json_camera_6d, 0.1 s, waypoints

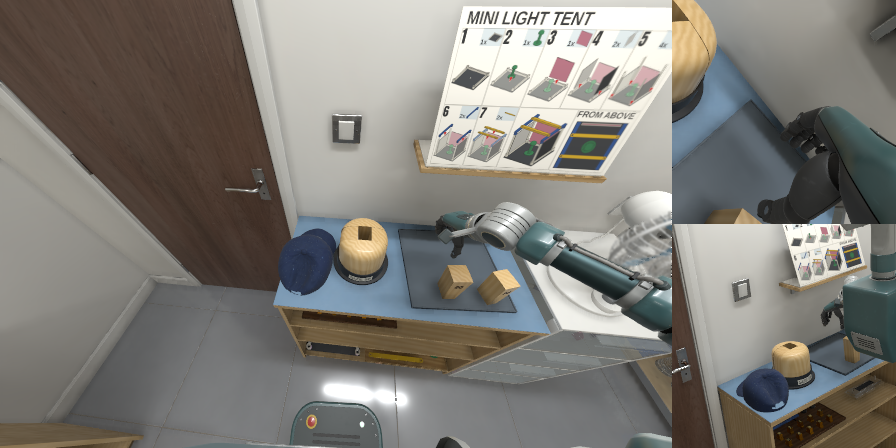R 320 51 648, 12 63 77, -14 -76 64, 71, tips 15 4 124, 21 90 125, 4 90 125, -13 91 122, -27 90 109. Base. Camera 707, 0 -66 -75
{"arm": {"position": [0.320, 0.051, 0.648], "rotation": [-0.982, 0.187, 0.006, -0.140, -0.756, 0.640], "gripper": 0.071, "thumb": [0.015, 0.004, 0.124], "index": [0.021, 0.090, 0.125], "middle": [0.004, 0.090, 0.125], "ring": [-0.013, 0.091, 0.122], "little": [-0.027, 0.090, 0.109]}, "base": [0.000, 0.000, 0.000]}

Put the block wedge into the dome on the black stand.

{"arm": {"position": [0.427, 0.103, 0.623], "rotation": [-0.956, 0.292, 0.038, -0.201, -0.742, 0.639], "gripper": 0.071, "thumb": [0.015, 0.003, 0.124], "index": [0.021, 0.090, 0.125], "middle": [0.004, 0.090, 0.125], "ring": [-0.012, 0.091, 0.122], "little": [-0.027, 0.090, 0.109]}, "base": [0.000, 0.000, 0.000]}
